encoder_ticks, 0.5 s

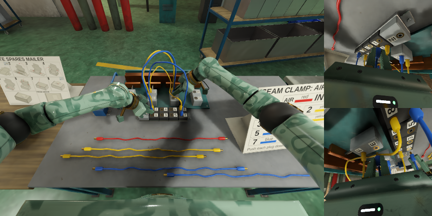R joints 64 21 -60 64 103 -76 -24, 601 -69 108, 16 56 -81, -96 27 0, 14. L joints 63 37 -79 101 77 -60 20, 495 59 87, 30 -50 -81, 86 51 0, 14. Torso joints 393. Base. Head 0 52. Camera 124 0 573, 62 0 -78, 0 -100 0
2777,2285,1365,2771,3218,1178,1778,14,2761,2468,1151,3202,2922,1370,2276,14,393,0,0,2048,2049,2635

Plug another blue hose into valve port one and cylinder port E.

2777,2285,1365,2771,3218,1177,1778,0,2745,2462,1149,3185,2907,1389,2261,0,393,0,0,2048,2048,2635
